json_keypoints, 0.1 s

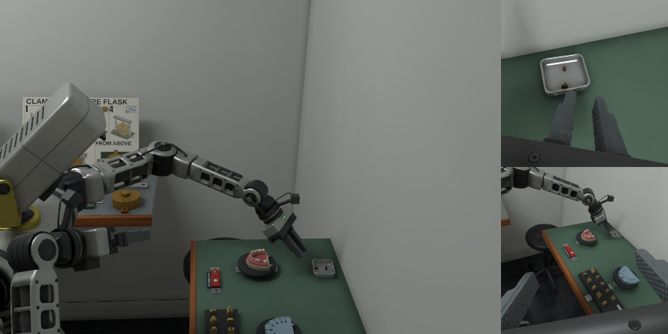R 296 -68 366, 35 85 -39, 90 -20 38, 110. L 641 386 73, 68 -17 -72, -27 -96 -2, 20. Camera 647 -926 975, -11 89 -44, 99 14 4
{"right": {"points": [253.7, -170.4, 412.2, 237.7, -55.1, 340.9, 354.8, -81.3, 390.8]}, "left": {"points": [559.5, 406.1, 159.5, 635.3, 366.3, 72.9, 646.0, 405.0, 73.9]}}

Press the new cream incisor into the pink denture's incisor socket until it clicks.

{"right": {"points": [253.7, -170.4, 412.2, 237.8, -55.1, 340.9, 354.9, -81.4, 390.8]}, "left": {"points": [526.9, 407.7, 166.2, 593.6, 356.4, 78.2, 610.4, 392.8, 78.9]}}
